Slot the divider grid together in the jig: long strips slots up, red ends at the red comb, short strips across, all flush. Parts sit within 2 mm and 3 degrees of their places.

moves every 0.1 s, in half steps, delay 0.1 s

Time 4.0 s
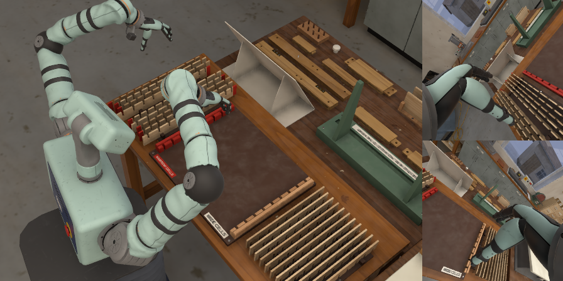C552 R495794498500600500589500545081t513490603i518589604m503590605e491756414 L451804587503600503412504453081t513510603i518411604m503410605e364797577

L537502542523496486500
R501498496 L540500552527498485500
L539498561534502482500
L539496567542504482500
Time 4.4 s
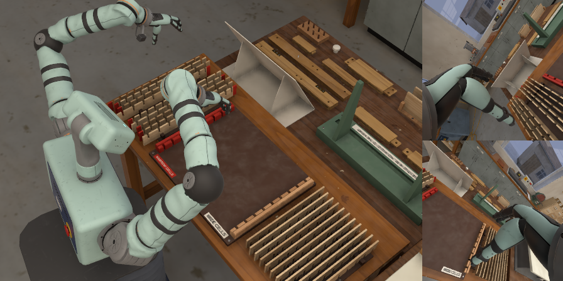C552 R495794498500600500589500545081t513490603i518589604m503590605e491756414 L460805599514597522414523454081t513510603i518411604m503410605e365795576

L536494570549508484500
L533490569557516488500
L528488565565522491500e500512506
L525484555573528497500e501532515
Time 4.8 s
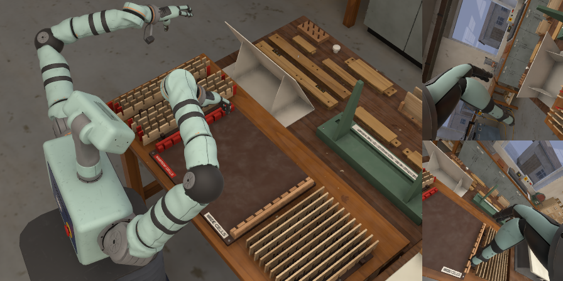C552 R495794498500600500589500545081t513490603i518589604m503590605e491756414 L469803616526580554414545475081t513510603i518411604m503410605e366794576

L523476543582532505500e500502500
L526474527590536510500e502492499
L530482507597542519500e506526513
L535494491600544524500e506522513
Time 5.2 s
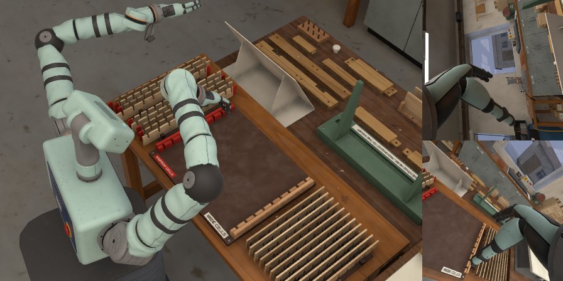C552 R495794499500600500589500545081t513490603i518589604m503590605e491755414 L474799626539544581412543519081t513510603i518411604m503410605e366795577

L538510475602548529500e512512511
L539532460605552537500e516512511
L536552448604554540500
L531572441603556544500
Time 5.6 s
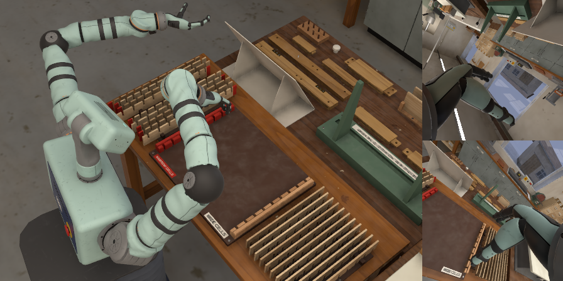C552 R495794498500600500589500545081t513490603i518589604m503590605e491756414 L485801619570487571428480567081t513510603i518411604m503410605e368799580

L520594441600558549500e527510512
L508608447595562553500e529508511
L493618454590564557500e531506511
L477624470585564558500e530502509
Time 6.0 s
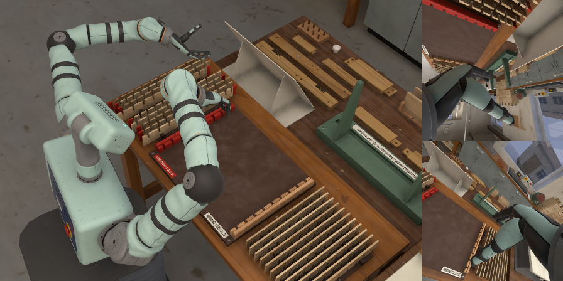C552 R495794498500600500589500545081t513490603i518589604m503590605e491756414 L489823606597484517478415548081t513510603i518411604m503410605e373801582

L461618485579562560500e532496506
L446610501574560564500e529496505
L434596518568556566500e531494505
L427576533562550566500e530488503
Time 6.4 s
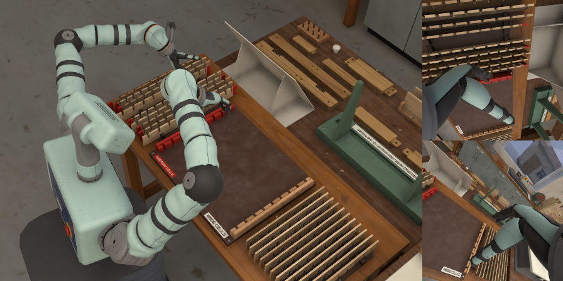C552 R495794498500600500589500545081t513490603i518589604m503590605e491756414 L481847602594525478525403497081t513510603i518411604m503410605e378801583

L423556542555544564500e526490502
L421538549549538564500e528488501
L425520552543530561500e525488500
L431504552540524556500e523488499
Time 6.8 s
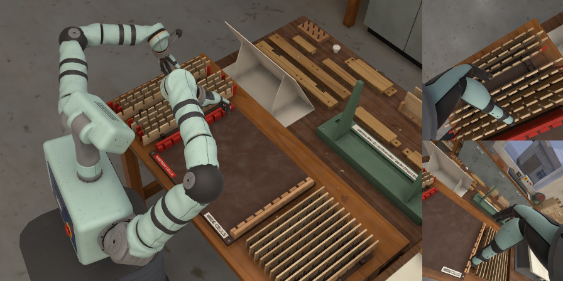C552 R495794498500600500589500545081t513490603i518589604m503590605e491756414 L461864613554579472557441442081t513510603i518411604m503410605e383798583

L437492550533520550500e518488498
L445484543530516545500e518488498
L453480537525512538500e514488498
L459478530521508531500e515492499
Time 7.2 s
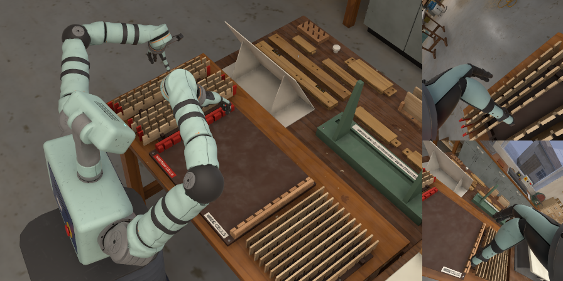C552 R495794498500600500589500545081t513490603i518589604m503590605e491756414 L448864624522597486561475425081t513510603i518411604m503410605e386796583

L470478523517504526500e512492498
L478482516513502519500e513496500
L489486510508502512500e506496498
L494492502e506498500
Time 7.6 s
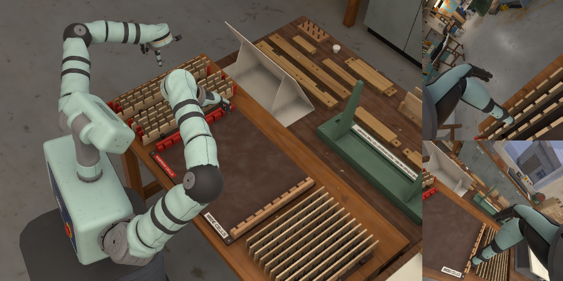C552 R495794498500600500589500545081t513490603i518589604m503590605e491756414 L440860630501600499561498421081t513510603i518411604m503410605e387794583

hold
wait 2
L499496498
hold
R497500499501500502500
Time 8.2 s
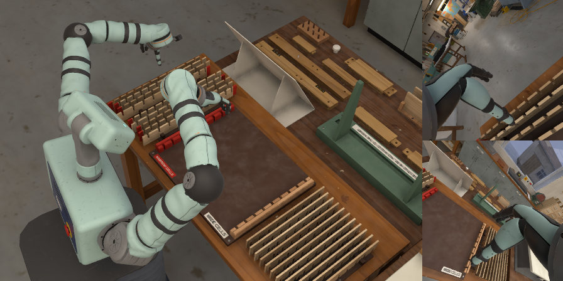C552 R495794498500600500589500545081t513490603i518589604m503590605e491756414 L440859631500600500561500420081t513510603i518411604m503410605e388793583

R492504507504498507500
R484512516509498514500e511510507
R477520525514496523500e513514508
R466524532519496532500e520520510
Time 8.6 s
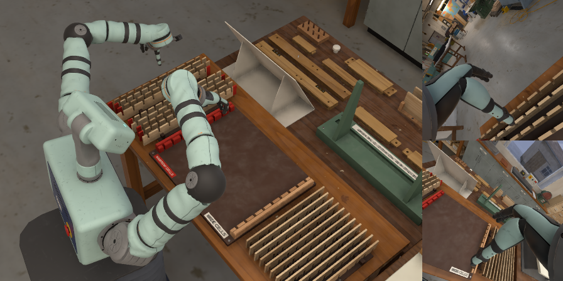C552 R493796502492600504588505547081t513490603i518589604m503590605e492757415 L440859631500600500560500420081t513510603i518411604m503410605e388794583

R454524540525498542500e528526514
R444522548528500554500e532532515
R433516552533504567500e537538515
R425502554535510581500e540546514
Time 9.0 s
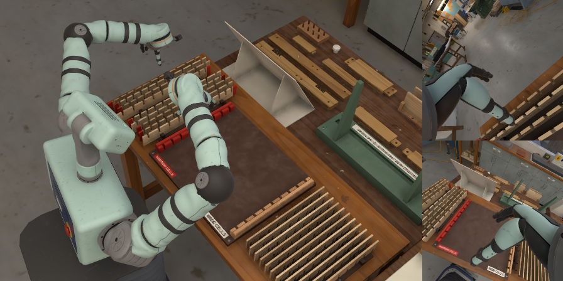C552 R483801511464592519584522550081t513490603i518589604m503590605e497762418 L440859631500600500561500420081t513510603i518411604m503410605e388794583

R423482553534516596500e543554515
R426460552533522611500e544560513
R442436549529530625500e544566513
R470416542521536640500e546574510
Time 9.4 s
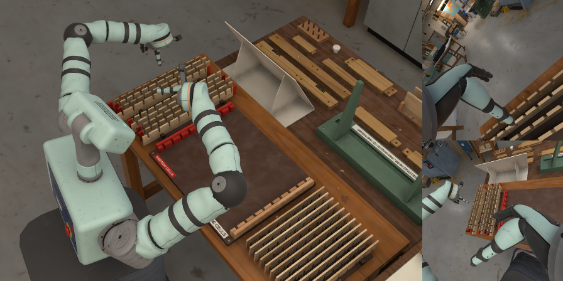C552 R463795526417531547554567551081t513490603i518589604m503590605e506772421 L440859631500600500560500420081t513510603i518411604m503410605e388794583

R509404535515538653500e545582508
R556406530508540664500e543588503
R602424523502540672500
R642456514499540675500
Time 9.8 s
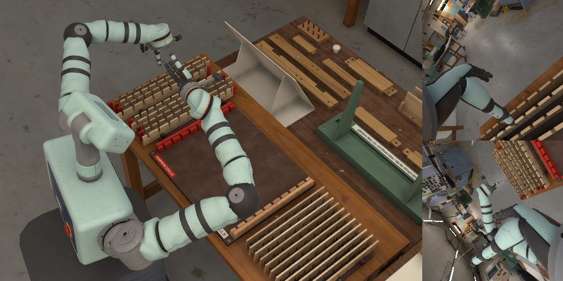C552 R470772535456442568474581552081t513490603i518589604m503590605e514787422 L440859631500600500561500420081t513510603i518411604m503410605e388793583

R667500502496538678500
R680546489496538678500
R675592474497540676500e516600492
R653630460498542671500e510594491
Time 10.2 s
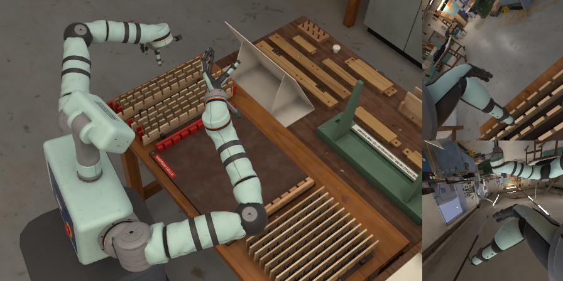C552 R510777535559458568426506567081t513490603i518589604m503590605e520807421 L440859631500600500561500420081t513510603i518411604m503410605e388793583

R623656447497546663500e504592488
R590666434497548651500e498586486
R558664426496552634500
R531648420492552616500
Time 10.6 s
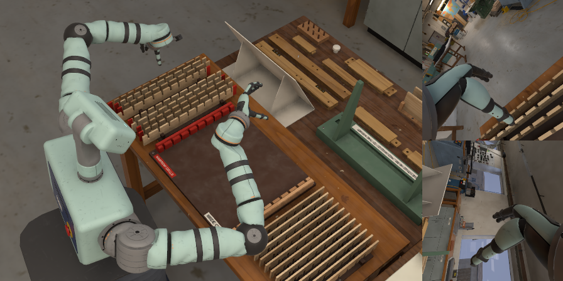C552 R534809525579540546477450583081t513490603i518589604m503590605e521827418 L440859631500600500560500420081t513510603i518411604m503410605e388794583

R512630420490552598500
R501610422489550582500e489552487
R495590426488546567500e488550489
R490574432487540555500e489542491
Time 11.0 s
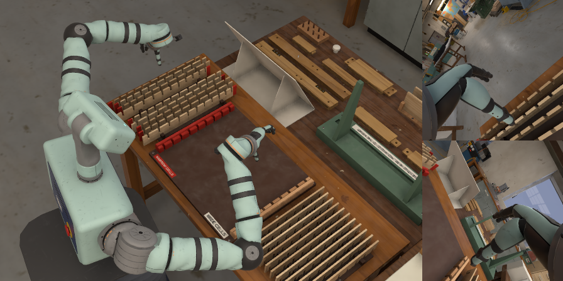C552 R537843506535592517551467579081t513490603i518589604m503590605e519840413 L440859631500600500561500420081t513510603i518411604m503410605e388793583

R488560439487534542500e489534491
R489546447488528533500e491528492
R489534455490524527500e492522494
R493526466492518520500e494516496
